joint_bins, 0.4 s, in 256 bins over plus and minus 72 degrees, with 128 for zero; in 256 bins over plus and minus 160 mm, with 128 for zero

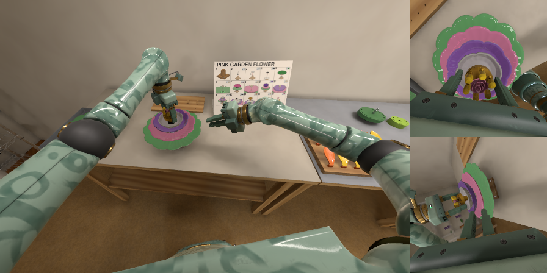R joints 56 50 -61 108 96 -42 79, 522 -100 177, 40 77 -49, -22 -44 -87, 14. L joints 78 -3 -44 44 91 -132 20, 607 63 168, 1 -1 -100, -88 -47 0, 70. Torso joints 367. Base. Camera 133 -13 550, 65 -11 -76, -16 -99 0

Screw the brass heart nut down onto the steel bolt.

128 128 128 128 128 128 128 33 128 128 128 129 128 128 219 162 128 128 128 128
